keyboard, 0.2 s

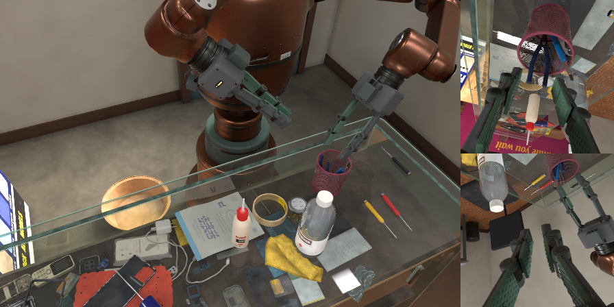R 112 488 581, 77 63 -7, 10 0 100, 17. L 288 656 670, -45 85 -26, 50 -1 -87, 47. Camera 814, 2 72 69, 100 -3 0

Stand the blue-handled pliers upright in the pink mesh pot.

L> d8 r31 w5 k3 j6 z15
